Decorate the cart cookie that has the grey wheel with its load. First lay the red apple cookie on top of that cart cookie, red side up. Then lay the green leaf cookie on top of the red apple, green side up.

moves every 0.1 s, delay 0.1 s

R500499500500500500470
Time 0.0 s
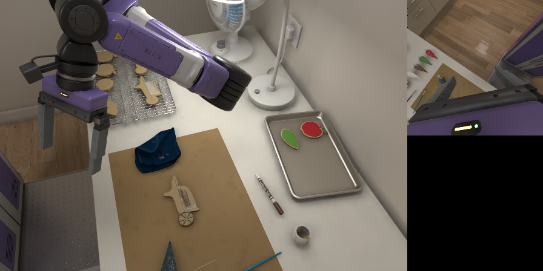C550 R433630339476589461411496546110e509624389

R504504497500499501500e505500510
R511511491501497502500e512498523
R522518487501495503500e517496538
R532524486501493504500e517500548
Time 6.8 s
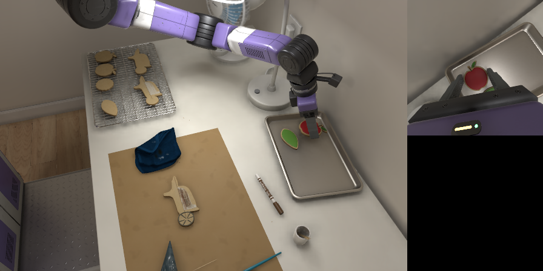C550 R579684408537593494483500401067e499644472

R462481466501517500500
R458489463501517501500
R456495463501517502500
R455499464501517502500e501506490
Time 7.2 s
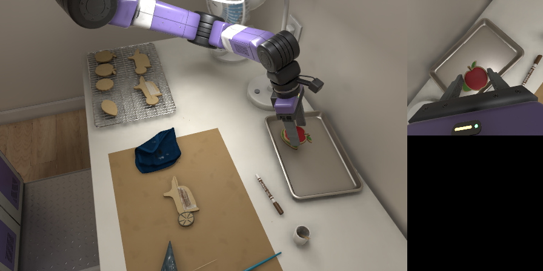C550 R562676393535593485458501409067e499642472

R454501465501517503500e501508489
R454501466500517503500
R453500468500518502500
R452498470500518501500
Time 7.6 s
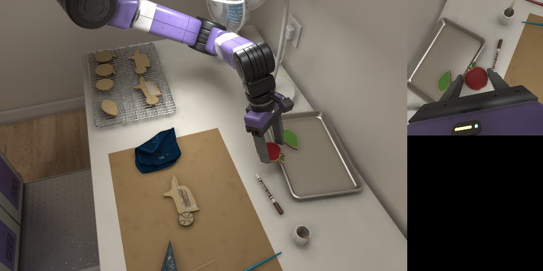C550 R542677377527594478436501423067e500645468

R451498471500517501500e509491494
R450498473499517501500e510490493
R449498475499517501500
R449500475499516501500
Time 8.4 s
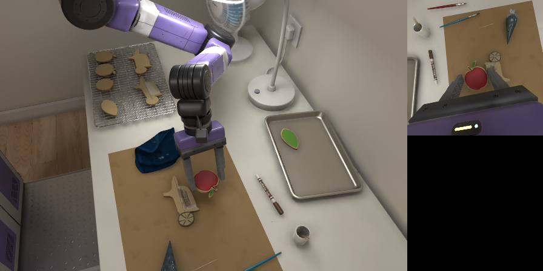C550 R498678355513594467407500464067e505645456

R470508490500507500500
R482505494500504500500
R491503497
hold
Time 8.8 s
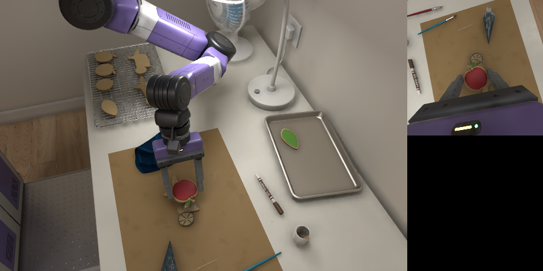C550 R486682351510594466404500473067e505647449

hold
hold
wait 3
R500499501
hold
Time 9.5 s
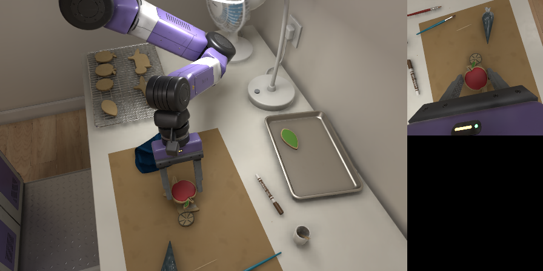C550 R486682350510594466404500473067e505648449

hold
hold
R498507502500501500500e494506505
R498514504
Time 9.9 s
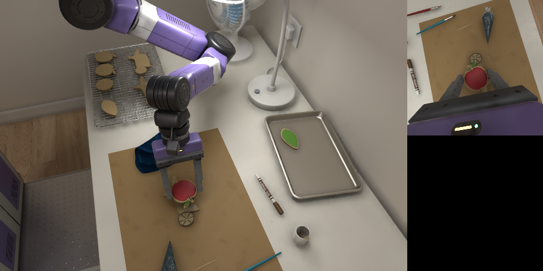C550 R486683351510594466404500473067e505648449

R499513503
R499509501
R499506500
R500504500
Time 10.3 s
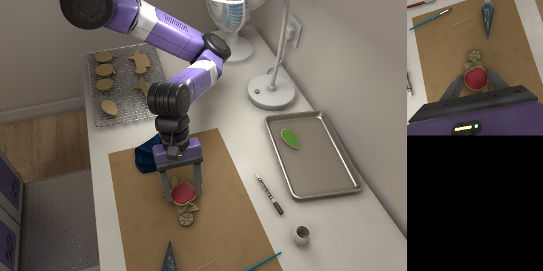C550 R485688352509594466404500474067e502651452

R500501500
R499499500499500499516
hold
R500499500500500500500
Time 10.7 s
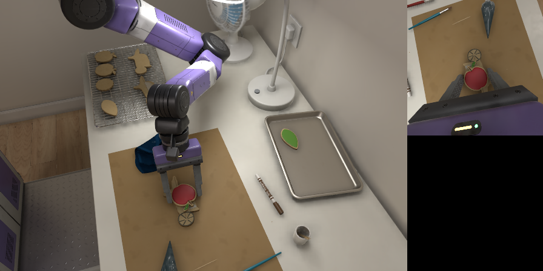C550 R485689352510593465404501473075e501651453

hold
hold
R499499500
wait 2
R503489492499500501500
R507479484498500501474
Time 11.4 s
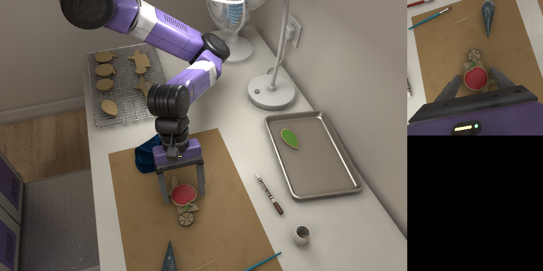C550 R486689352510593466404500473083e501651453

R512470478497499502500
R517464474497497504500
R523462475497494506500
R528464478497491507500
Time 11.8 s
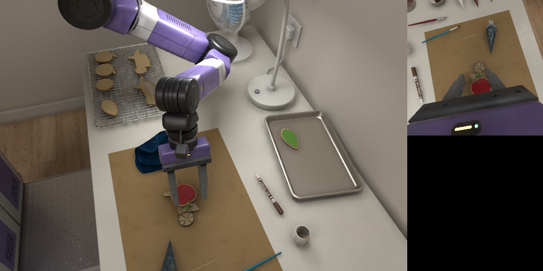C550 R491677343507592462404495472057e507646444

R535470486498488508500
R541476494500487509500
R545482504501487509500e505490502
R546487511501488508500
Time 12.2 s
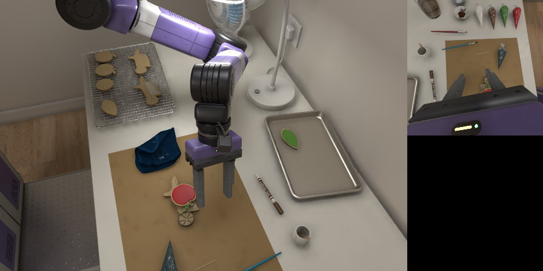C550 R506664336501592461412483456057e513638439

R546491517500491507500
R546493522500494505500
R543495528500498502500
R540498531499502500500
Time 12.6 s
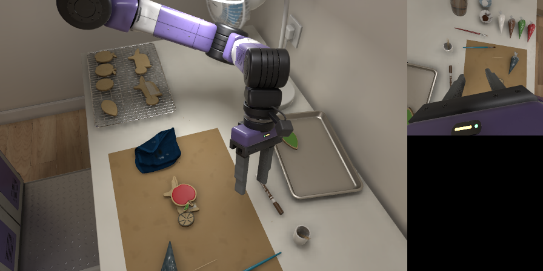C550 R527660343496592462421474444057e514634444

R537502535500504498500e495500523
R533506539500505496500
R529510542501505494500
R526513543502505493500
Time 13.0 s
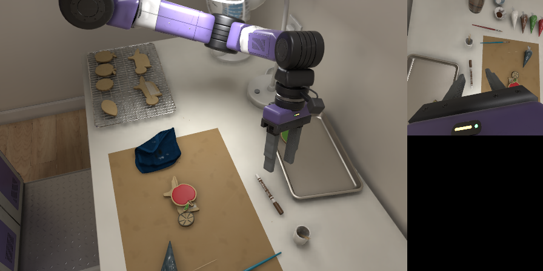C550 R544661359496592461418475448057e512633454

R523515544502506493500
R521516545503506493500
R519517545503506492500
R517518545503506492500e483509525
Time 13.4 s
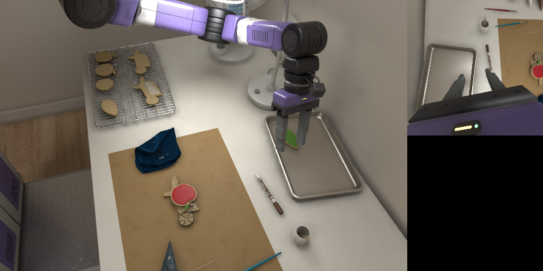C550 R555668379503593464412485455057e507635467

R515518542504505493500e483509521
R512516536504504494500
R508511526503503495500
R505506516502502497500
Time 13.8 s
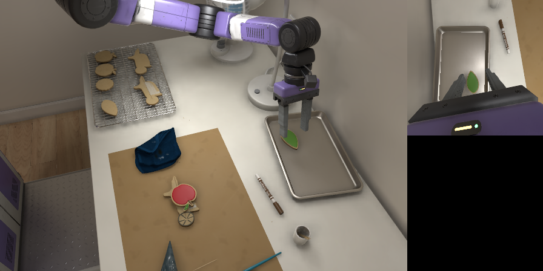C550 R562676397510594468407497462057e499638477

R502502507
hold
hold
hold
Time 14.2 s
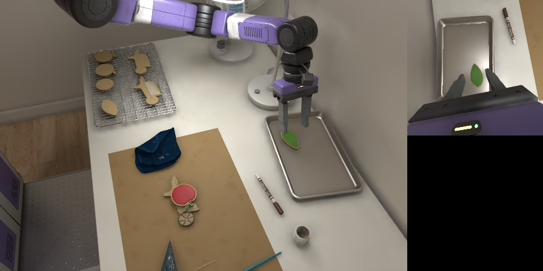C550 R563678402512595470407500464057e497639479

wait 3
R499499499
hold
R499499499
hold
hold
R500510500500502500500
R500522501499503500500
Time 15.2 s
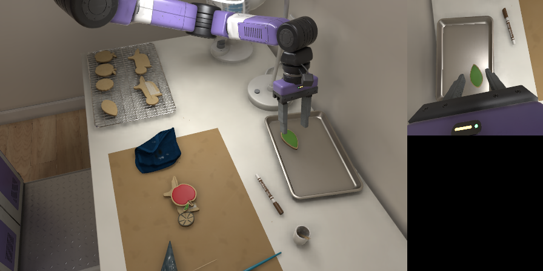C550 R563679401512595470407500464057e497639479

R499523501499502500500
R499519501500501500497
R500513500
R499507499
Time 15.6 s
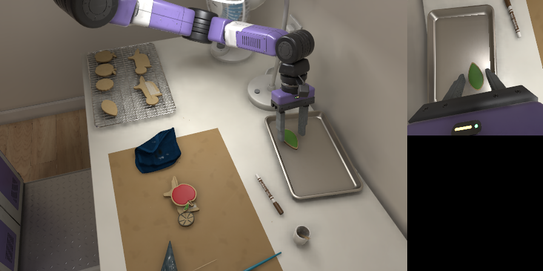C550 R563689402510594469406500467057e495643479

R499502499
R499500500500500499497
hold
R500498500500500500497
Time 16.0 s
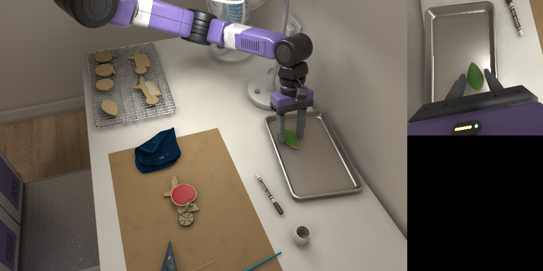C550 R563690402511594469406500467051e494644479

hold
R500498500500500500497
R499499500
R499499500500500500497
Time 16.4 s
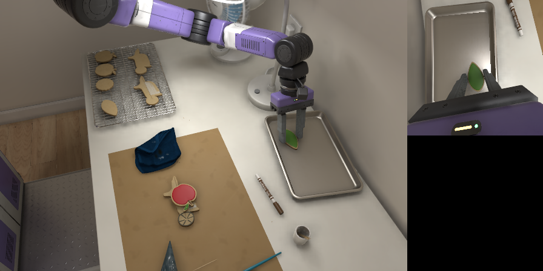C550 R563690402511594469406500467045e494644479

hold
R500499500500500500497
R499497499
R495488496500498500500
R489478492499495499500
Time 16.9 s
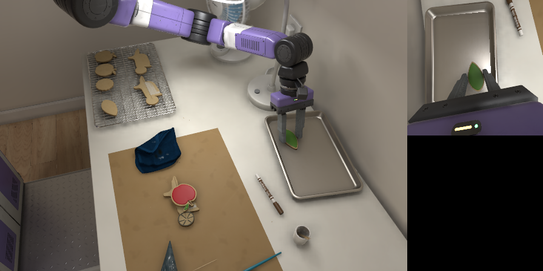C550 R563690402511594469406500467043e494644479

R479473486498494499500e497504501
R470473480498493500500
R465478474499493500500
R461485471500494500500
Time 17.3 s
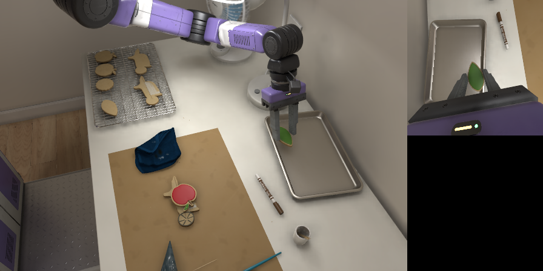C550 R554680396515593468409500459043e493645479

R459493470501495500500
R458496469501496501500
R458497469501496501500e510498487
R458498470501497501500e514493487
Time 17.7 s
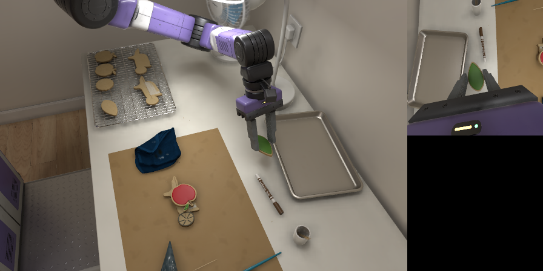C550 R536676382518594470413501451043e495647474

R458499471501497501500e518487486
R457499471501497501500e519488481
R457500473500497501500e519486478
R456501474500497501500e521483476
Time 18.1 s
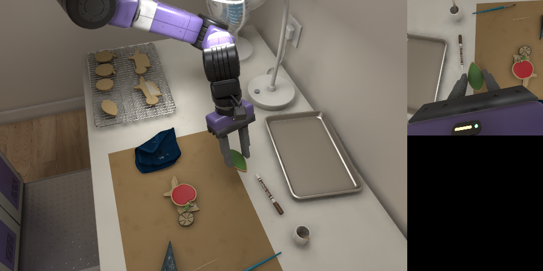C550 R518675369519594472415501447043e502643467

R455503475500498501500e519487471
R455505477500498501500e516490467
R458506480e514491467
R463505484499499500500e511491469
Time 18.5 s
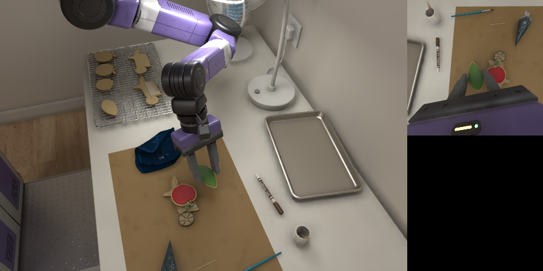C550 R498677358519595474418501443043e511637454

R473504489499499500500e509491476
R484502494e505493485
R492500497e502496493
R497499499e500499498
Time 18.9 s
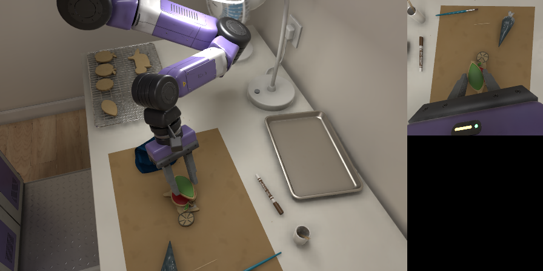C550 R486680353520594473418501442043e515633443

hold
hold
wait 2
R500499500500499500500
R500499501
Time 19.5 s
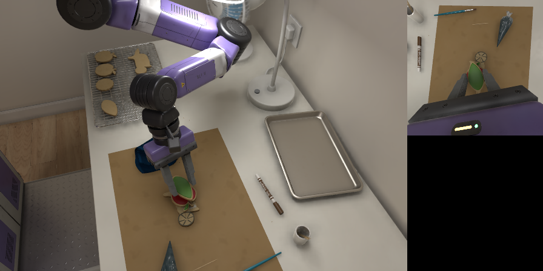C550 R485680353519594473418500443043e515633442

hold
hold
hold
R500508500
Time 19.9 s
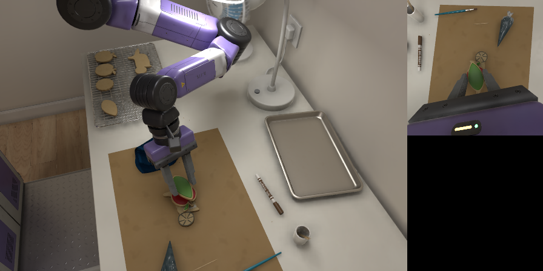C550 R485680353519594473419500442043e515633443

R500516500500501501500
R500515500
R500510500
R499506500
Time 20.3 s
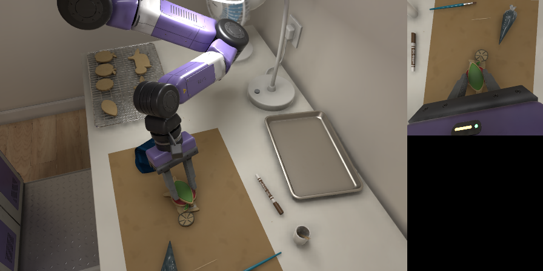C550 R485686353518595473418499442043e513635445

R499503501
hold
R500500500500500500517
hold
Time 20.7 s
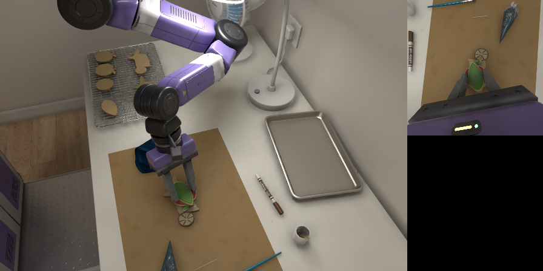C550 R485687353518595473418499443043e513636445

hold
hold
R499498500
hold
hold
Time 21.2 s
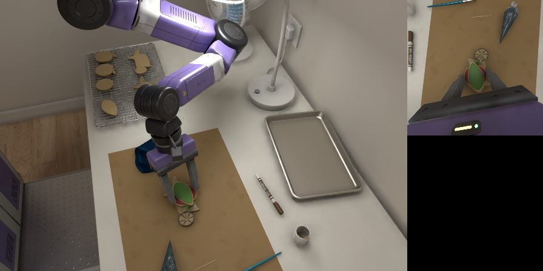C550 R485687353518595473418499442060e513636445

hold
R502487502
R506475504500500499540
R513469509500500499540
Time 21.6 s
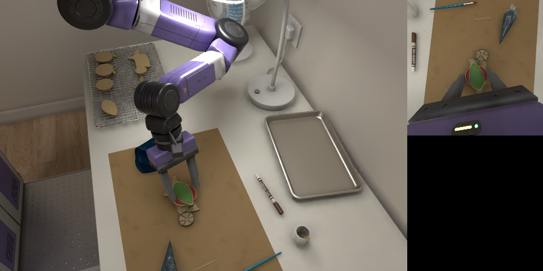C550 R486683354518595473418499442060e513635445

R519467513500500500540
R520472515501500500531
R516481512
R509490507500500500500
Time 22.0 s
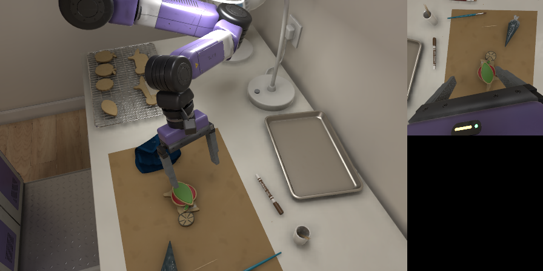C550 R494671359519595474418500443110e516627451

hold
R500499500
hold
hold
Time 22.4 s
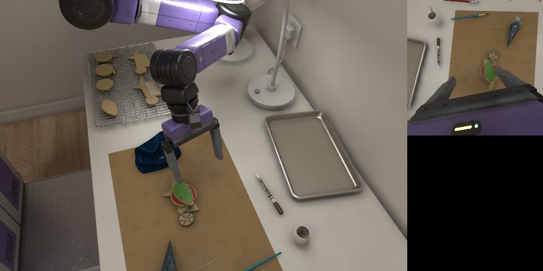C550 R496670360519595473418500443110e516625454

hold
hold
hold
hold
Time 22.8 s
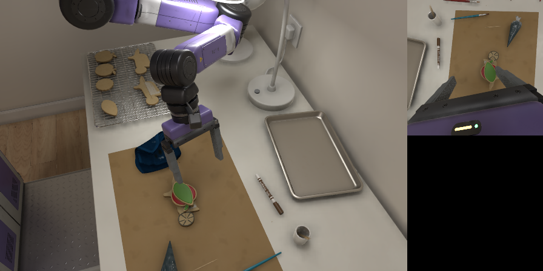C550 R496670360519595473418500442110e516625454

hold
hold
hold
hold
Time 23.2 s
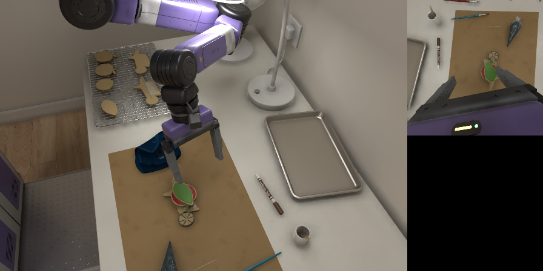C550 R496670360519595473418500442110e516625454

done
